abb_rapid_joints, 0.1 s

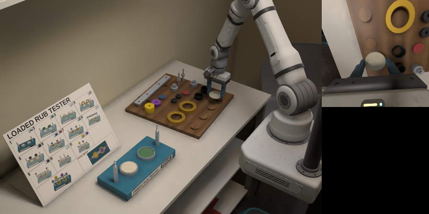R joints 26 41 116 0 23 -115, 488 -206 76, 1 0 -100, 100 0 1, 61. Torso joints 537. Base. Camera -286 1307 1203, 47 -66 -58, -81 -59 1
MoveAbsJ [25.7,40.9,115.6,-0.2,23.1,-115.4], vmax, fine, tool0;
g_MoveTo 60.5;
Set_torso [536.6];
Set_base [0.0,0.0,0.0];

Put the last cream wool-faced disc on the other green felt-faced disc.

MoveAbsJ [19.2,37.6,119.3,0.0,22.9,-109.1], vmax, fine, tool0;
g_MoveTo 51.6;
Set_base [0.2,0.0,0.0];
